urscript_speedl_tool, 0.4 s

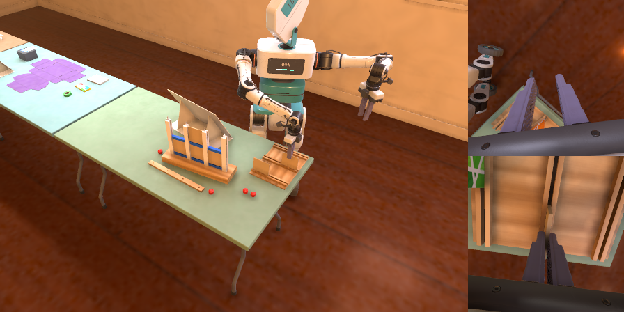R 323 1231 1386, 0 100 0, 56 0 83, 5. L 677 972 1410, 0 100 0, 33 0 -94, 32. Base. Camera 1334, 0 66 75, 100 -1 0

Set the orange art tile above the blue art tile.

speedl(in_tool([0.079, -0.040, -0.109, 0.00, 0.00, -0.03]), a=5) # right
rq_move(255) # right
speedl(in_tool([0.000, 0.000, 0.000, 0.00, 0.00, 0.00]), a=5) # left
rq_move(192) # left
set_base([0.000, 0.000, 0.000])
